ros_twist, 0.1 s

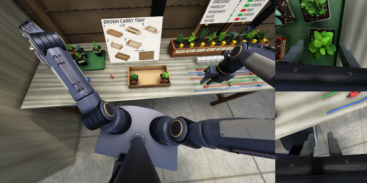R 359 -335 163, 0 0 -100, 0 -100 0, 26. L 429 626 96, 6 -20 -98, -97 -25 0, 72. Base. Camera 30 11 642, 38 7 -92, 18 -98 0

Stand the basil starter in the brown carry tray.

right_twist: {linear: {x: 0.000, y: 0.000, z: 0.000}, angular: {x: 0.00, y: 0.00, z: 0.00}}
right_gripper: {position: 0.026}
left_twist: {linear: {x: 0.002, y: -0.016, z: -0.058}, angular: {x: 0.00, y: 0.00, z: 0.00}}
left_gripper: {position: 0.072}
cmd_vel: {linear: {x: 0.000, y: 0.000}, angular: {z: 0.00}}
